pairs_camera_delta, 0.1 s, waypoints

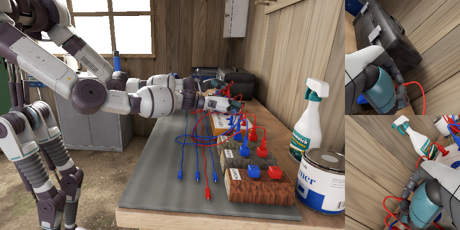R 319 -51 977, 91 4 41, 38 31 -87, 0, tips 24 47 133, 27 71 137, 9 56 78. L 350 -172 1271, 93 27 -25, -33 31 -89, 0, tips 26 -46 133, 27 -70 136, 9 -55 78. Base. Camera 377, 0 -94 -33

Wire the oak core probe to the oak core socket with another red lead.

R: position x=+0 y=+4 z=+1 rotation rx=+0.1 ry=+0.1 rz=+0.1 grip=+1 thumb thumb_x=+4 thumb_y=+22 thumb_z=-13 index index_x=+5 index_y=-23 index_z=-16 middle middle_x=+0 middle_y=+0 middle_z=+0 | L: position x=+1 y=+4 z=+2 rotation rx=-0.2 ry=-0.2 rz=+0.0 thumb thumb_x=+3 thumb_y=-21 thumb_z=-12 index index_x=+5 index_y=+21 index_z=-15 middle middle_x=+0 middle_y=+0 middle_z=+0 | base forward=+0 left=+0 turn_left=+0.0
